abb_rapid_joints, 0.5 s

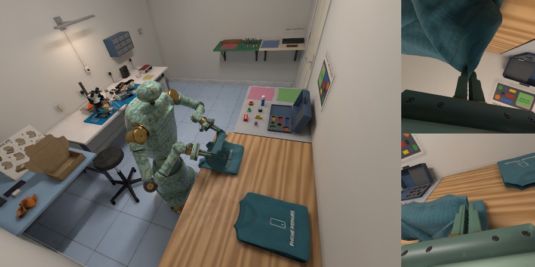R joints 36 37 -48 137 15 -85 -97, 517 -125 965, 93 21 -30, 19 -98 -7, 5. L joints 42 40 -56 137 16 -86 -92, 514 116 967, 93 -23 -30, 22 97 -7, 5. Torso joints 267. Base. Camera 863 -855 1884, -35 66 -67, 93 34 -14
T_ROB_R: MoveAbsJ [35.9,37.4,-48.4,137.0,15.0,-84.8,-97.3], vmax, fine, tool0;
T_ROB_R: g_MoveTo 4.7;
T_ROB_L: MoveAbsJ [42.3,40.1,-55.6,137.4,16.0,-86.2,-91.5], vmax, fine, tool0;
T_ROB_L: g_MoveTo 5.0;
Set_torso [267.3];
Set_base [0.0,0.0,0.0];

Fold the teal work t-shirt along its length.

T_ROB_R: MoveAbsJ [28.5,40.4,-52.2,137.1,-3.4,-75.1,-93.2], vmax, fine, tool0;
T_ROB_R: g_MoveTo 4.3;
T_ROB_L: MoveAbsJ [34.9,42.2,-59.9,137.3,-3.4,-78.5,-87.1], vmax, fine, tool0;
T_ROB_L: g_MoveTo 4.7;
Set_base [0.1,0.0,0.0];
